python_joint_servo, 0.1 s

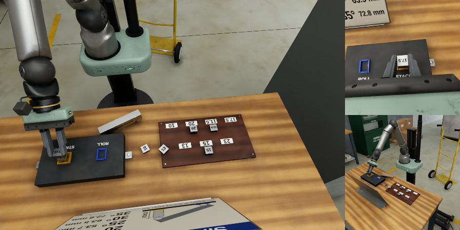R joints 17 17 8 124 -55 -5 -133, 586 -69 901, 67 0 -74, -1 -100 0, 23. Torso joints 420. Camera 855 223 1446, -54 7 -84, 12 99 1
arm.servo_j([0.297, 0.299, 0.141, 2.169, -0.960, -0.094, -2.326])
arm.gripper.move(0.023)
torso.move(0.420)

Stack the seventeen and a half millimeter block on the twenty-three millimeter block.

arm.servo_j([0.232, 0.315, 0.067, 2.169, -0.915, -0.122, -2.365])
arm.gripper.move(0.013)
